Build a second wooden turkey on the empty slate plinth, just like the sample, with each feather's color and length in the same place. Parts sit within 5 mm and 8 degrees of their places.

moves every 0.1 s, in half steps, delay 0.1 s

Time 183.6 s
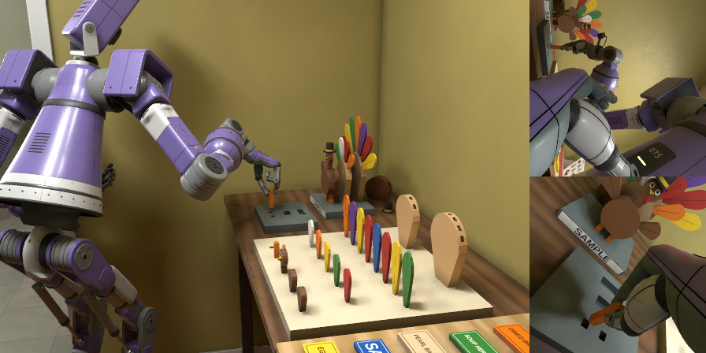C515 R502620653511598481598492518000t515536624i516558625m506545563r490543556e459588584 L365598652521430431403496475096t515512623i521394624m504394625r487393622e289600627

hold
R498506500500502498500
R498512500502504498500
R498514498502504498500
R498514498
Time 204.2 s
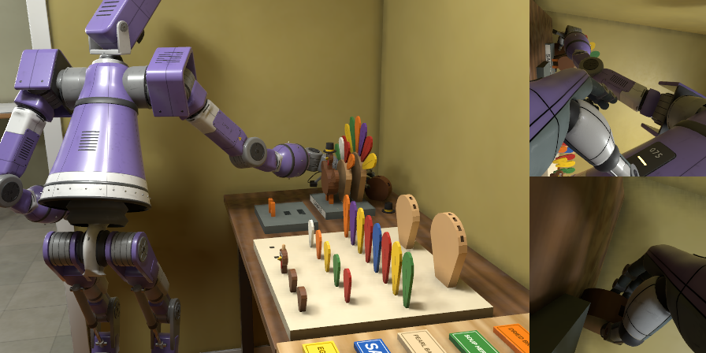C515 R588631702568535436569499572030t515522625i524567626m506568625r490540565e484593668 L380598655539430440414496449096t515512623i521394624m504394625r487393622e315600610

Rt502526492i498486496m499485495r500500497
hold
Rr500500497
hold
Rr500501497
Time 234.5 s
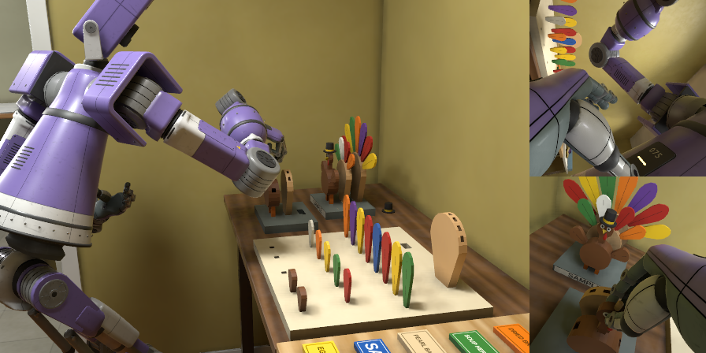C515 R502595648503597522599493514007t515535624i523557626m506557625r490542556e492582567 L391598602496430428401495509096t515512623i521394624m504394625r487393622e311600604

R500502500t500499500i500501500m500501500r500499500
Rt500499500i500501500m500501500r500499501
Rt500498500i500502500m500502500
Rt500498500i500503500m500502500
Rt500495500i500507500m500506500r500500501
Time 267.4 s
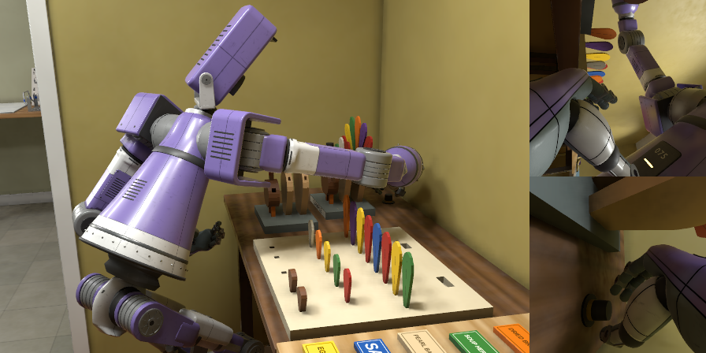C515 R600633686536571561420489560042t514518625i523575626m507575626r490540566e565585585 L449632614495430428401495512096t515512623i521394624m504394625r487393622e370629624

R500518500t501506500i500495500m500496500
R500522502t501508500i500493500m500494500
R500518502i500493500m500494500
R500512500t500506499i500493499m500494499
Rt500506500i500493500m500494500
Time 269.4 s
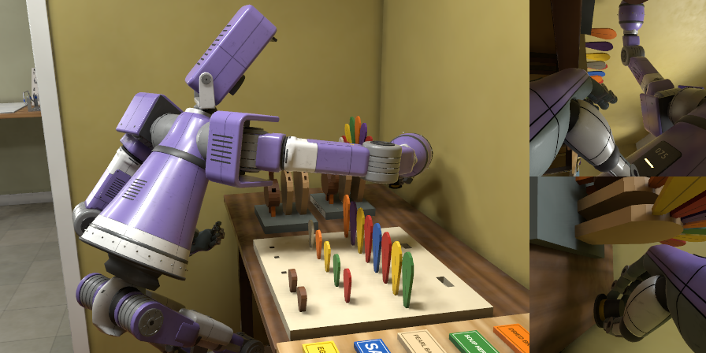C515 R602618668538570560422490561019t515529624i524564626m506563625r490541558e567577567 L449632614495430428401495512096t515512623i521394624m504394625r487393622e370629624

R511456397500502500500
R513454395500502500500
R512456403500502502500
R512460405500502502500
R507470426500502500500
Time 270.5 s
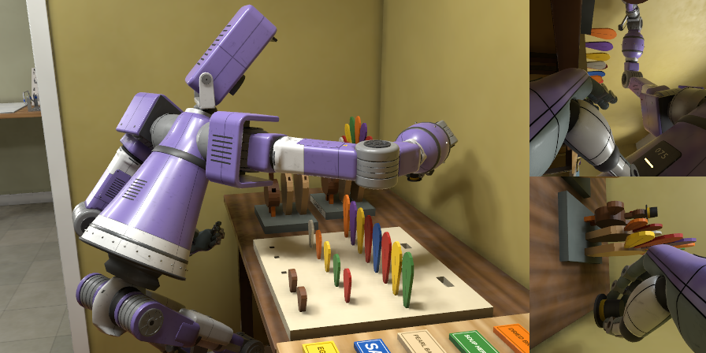C515 R606602632540570559424490564019t515529624i524564626m506563625r490542556e558571536 L449632614495430428401495512096t515512623i521394624m504394625r487393622e370629624

hold
R500494500 L500494500
R500482500e500488500 L500484500e498486502
R500468500e498480502 L500472500e498474502
R500460500e498476502 L500464500e498466502
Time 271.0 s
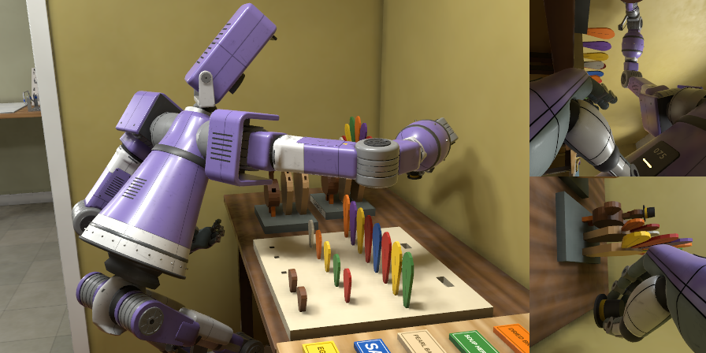C515 R606599632540570559424490564019t515529624i523564626m506563625r490543556e558570536 L449629614494430428401496512096t515512623i521394624m504394625r487393622e369628624

R500454500e498474502 L500454500e496462501
R500446500e499472504 L500448502e494460501
R500448500e499470504 L500450502e496460501
R500454500e499470504 L500454500e496462501
R500460502e498472502 L500460500500500500500e498464500
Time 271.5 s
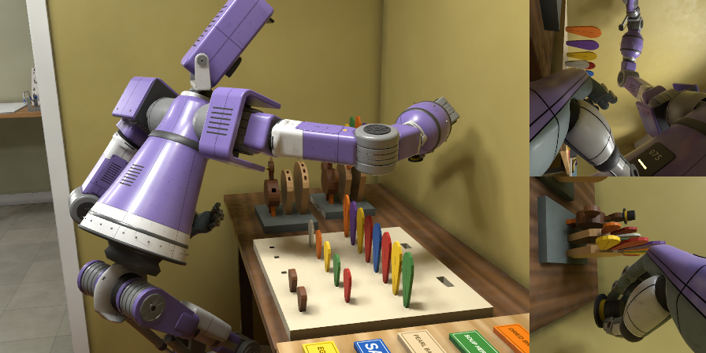C515 R606586632540570559424490564019t515529624i523564626m506563625r490543556e558563537 L449617614494431428401496512096t515512623i521394624m504394625r487393622e368618624

R500458500m501497499e498472502 L500460500e498464500
R500458500e498470502 L500460500e500464500
R500456500e498470502 L500458500e498464500
R500460500502500498500e498474502 L500460500e500466500
R500460500e498472502 L500462500502500498500e500464500
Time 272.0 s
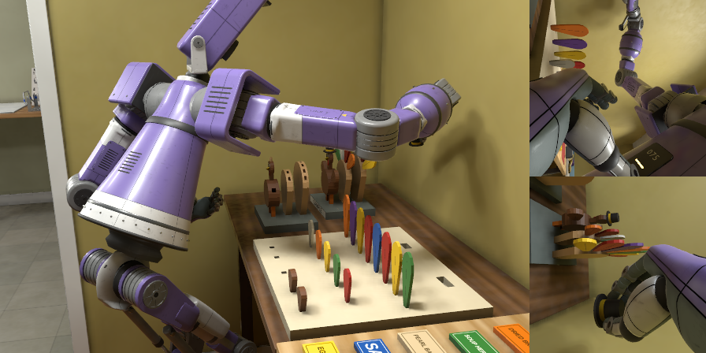C515 R606575632540570559424490564019t515529624i523564626m507563625r490543556e557555538 L450606614494431428401496512096t515512623i521394624m504394625r487393622e367608624

R500460500e499470504 L500460500e500462500
R500458502e499470506 L500460500500500500500e500462500
R500456500e497468507 L500458500e498460500
R500460500e497470507 L500460500e500462500
R500458500e497470509 L500458500e500462498
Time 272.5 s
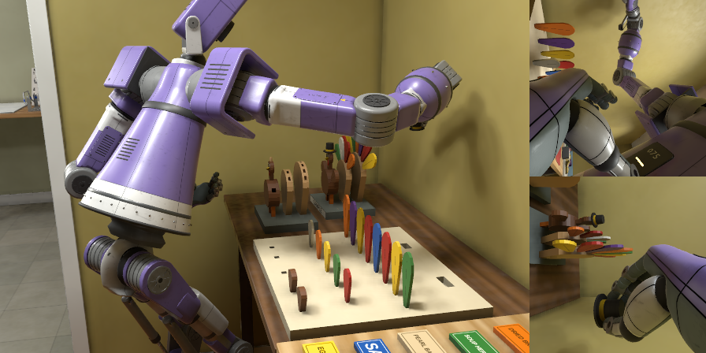C515 R606564632540570559424490564019t515529624i523564626m507563625r490543556e557547539 L450595614494431428401496512096t515512623i521394624m504394625r487393622e367598624

R500460500e496474511 L500460500e500462498
R500462500e494476513 L500460500e500462498
R500470500498500500500e492478515 L500464500e502462498
R500482500e492482515 L500476498e503466495
R500496500498502502500e494500515 L498488498498500502500e503480495
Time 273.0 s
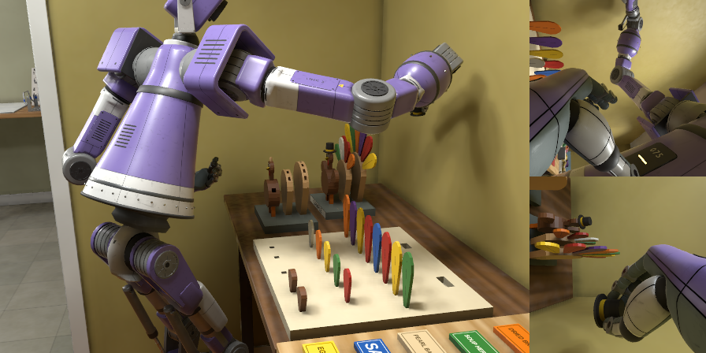C515 R606554632540570559423490564019t515529624i523564626m507563625r490543556e555540542 L450585614494431428401496512096t515512623i521394624m504394625r487393622e367588624

R500504500
R500506500 L500500500
hold
hold
hold
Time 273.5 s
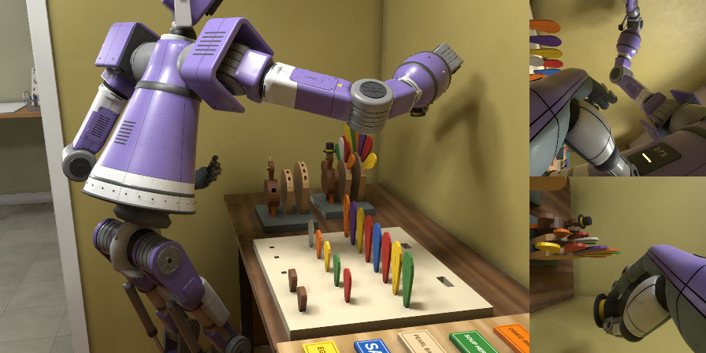C515 R606555632540571558424490564019t515529624i523564626m507563625r490543556e554540544 L449584614495430428401495512096t515512623i521394624m504394625r487393622e367586623

B500501500
Rt503511497i499491497 L500500500 B498504501
B496509502
B495513503
B493518504
B491522505
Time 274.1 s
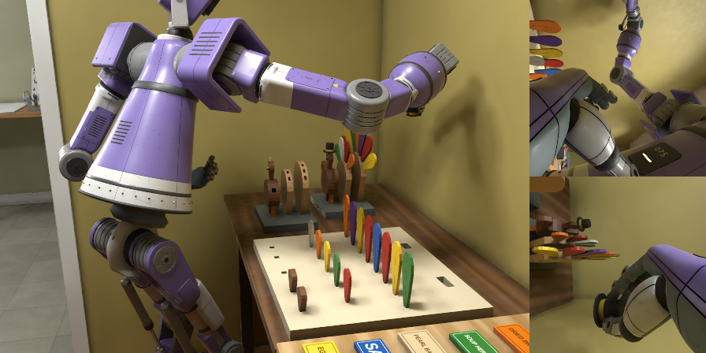C515 R603555634540571559424490564019t516529624i524563626m507563625r490543556e551540546 L446584615495430428401495511096t515512623i521394624m504394625r487393622e364586624

B490526506
B489528507
B487531508
B486533508
B486536508
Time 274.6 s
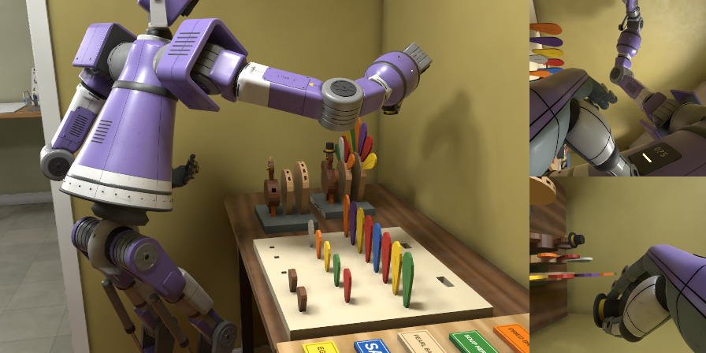C515 R587555643538571560422490562019t516529624i524563626m507563625r490543556e538540554 L431584621497430428401495509096t515512623i521394624m504394625r487393622e349586627

B485538509
B484538509
B484538509
B484539509
B485537509
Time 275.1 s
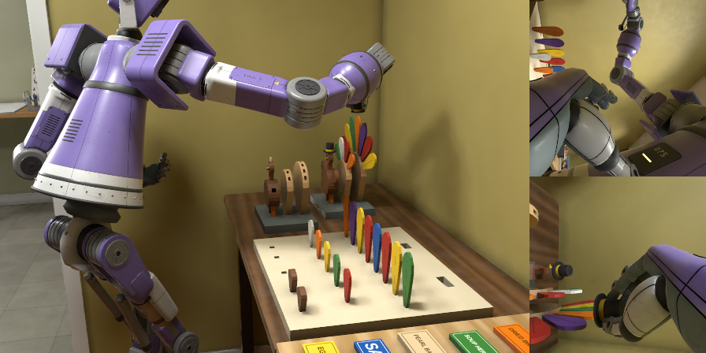C515 R565555655536571561420490560019t516529624i524563626m507563625r490543556e519540564 L410584627499430428400495506096t515512623i521394624m504394625r487393622e327586631

B486536509
B487534508
B487532507
B488528507
B490524506
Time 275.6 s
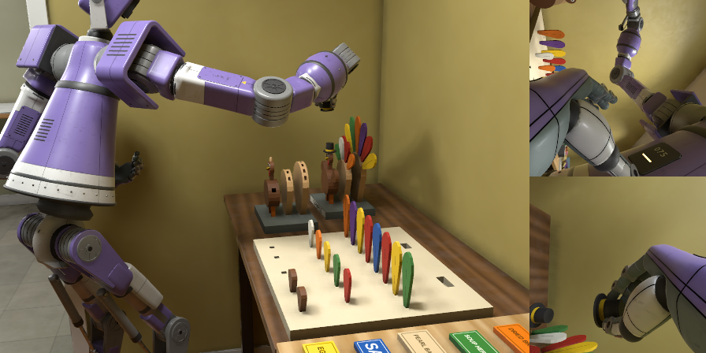C515 R544554666535571562419490557019t516529624i524563626m507563625r490543556e501540573 L390584634501430428400495503096t515512623i521394624m504394625r487393622e307586635

B492521505
B493517504
B495513503
B497508502
B498504501
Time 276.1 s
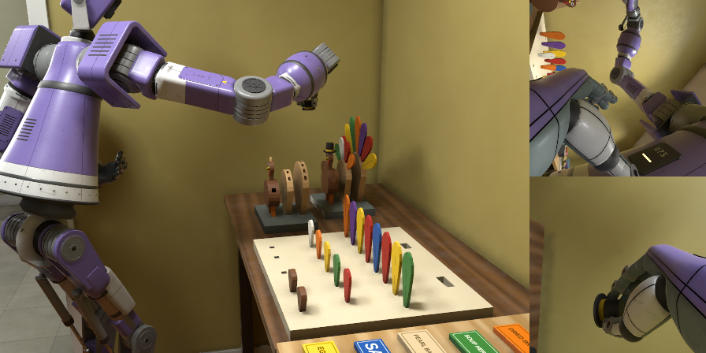C515 R532554671534571562418490556019t516529624i524563626m507563625r490543556e490540578 L378584636503430428400495501096t515512623i521394624m504394625r487393622e296586636

hold
hold
hold
hold
hold
R498502500
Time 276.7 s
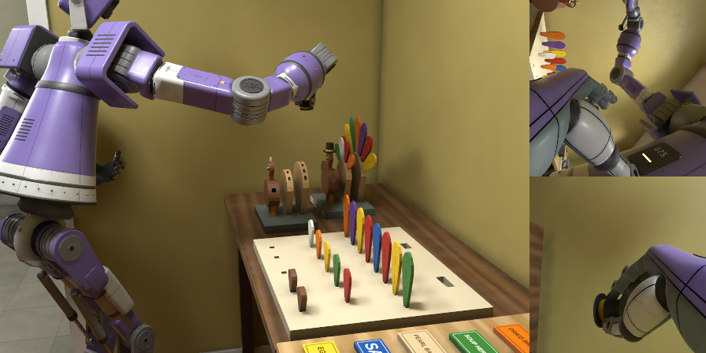C515 R531554672533571563417490555019t516529624i524563626m507563625r490543556e489540579 L377584637503430428400495501096t515512623i521394624m504394625r487393622e294586636

R494506503
R488514504
R481522507500502500500e493522495
R473530508e489534494
R467538509498504502500t501511498e485538492
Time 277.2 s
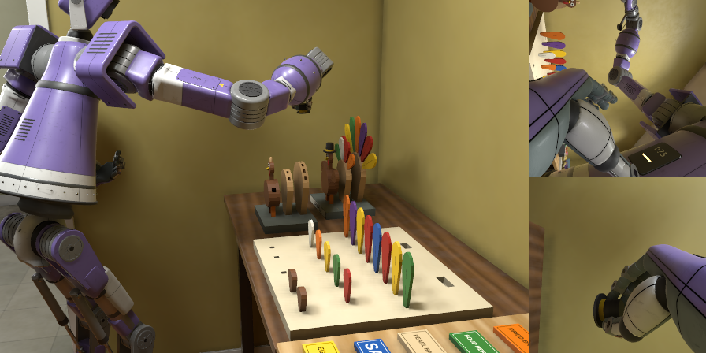C515 R527558673534571562418490556019t516529624i524563626m507563625r490543556e488542578 L377584637503431428400495501096t515512623i521394624m504394625r487393622e294586636

R463542508498506502500e482542489
R456546505498506500500e478548485
R452552501498510502500e471556482
R452548493498514502500e464558477
R449550485498518502500e455562472
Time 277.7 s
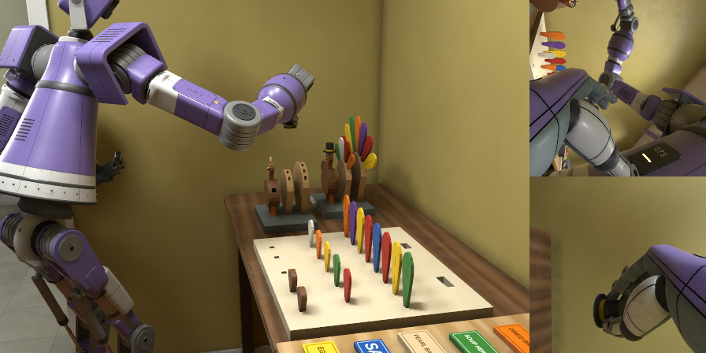C515 R517570674537572559422489562019t515529625i524563626m507563625r490543556e483554574 L377584637503431428400495501096t515512623i521394624m504394625r487393622e294586636

R452546475498522502500e449562467
R458538466496528503500e444558462
R465532455496530503500e443548458
R470522448498532502500e443538454
R475514443499534504500e444528452
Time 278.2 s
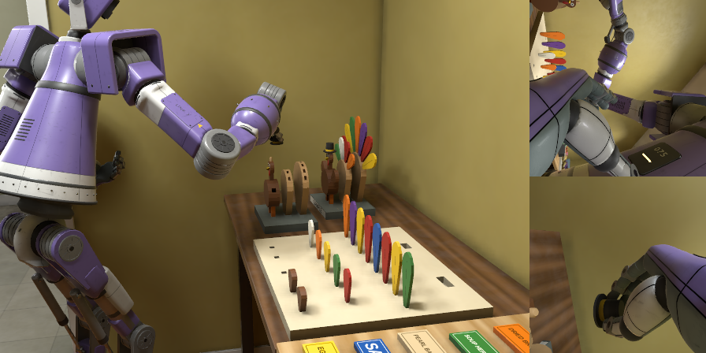C515 R506581665548574547439489578019t515529625i524563626m507563625r490543556e469570565 L377584637503431428400495501096t515512623i521394624m504394625r487393622e294586636

R483506442499532504500
R488502447498528502500
R491500453498524502500e466504465
R493496465498518502500e477498471
R496496476498512500500e485496480
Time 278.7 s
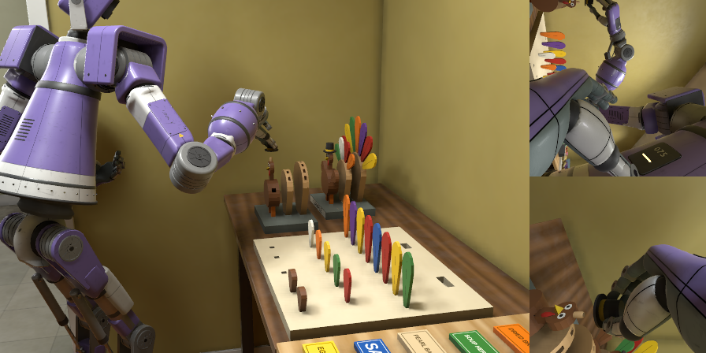C515 R502582650556576533462489592019t515529625i524563626m507563625r490543556e457574554 L377584637503431428400495501096t515512623i521394624m504394625r487393622e294586636

R498498486t503512497m500498500e490498489
R499500496500502500500e497500496
hold
hold
hold
R500510500500500498500
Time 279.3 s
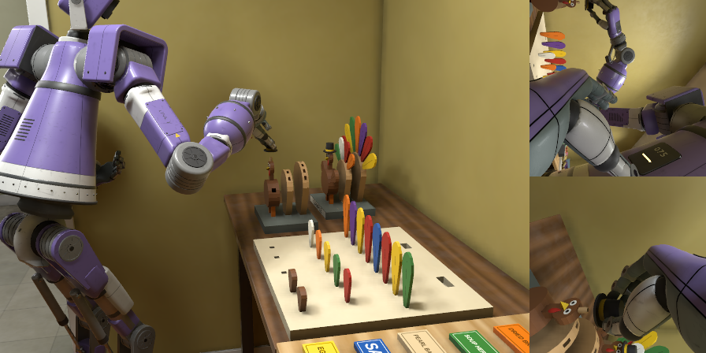C515 R502581648558576530466489593019t515529625i524563626m507563626r490543556e454574551 L377584637503430428400495501096t515512623i521394624m504394625r487393622e294586636

R500522500499500494500
R500524500
R500520500502500498500
R500516500
R500514500
